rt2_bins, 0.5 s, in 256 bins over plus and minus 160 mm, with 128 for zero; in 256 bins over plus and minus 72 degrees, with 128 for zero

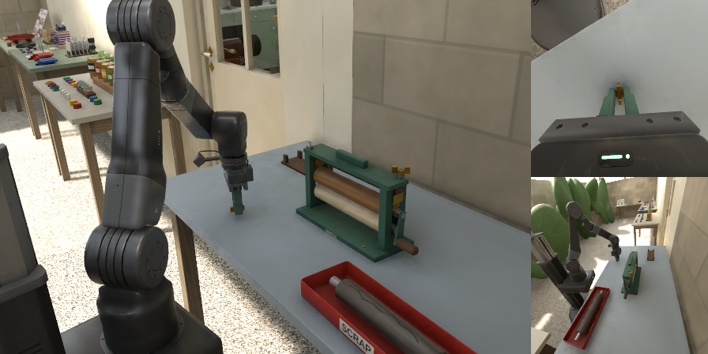R 444 167 23, 0 0 -100, 49 87 0, 15. Base. Camera -257 -797 619, 59 71 -40, 75 -66 -6

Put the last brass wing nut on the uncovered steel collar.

0 154 106 206 128 128 159 255 128 128 128
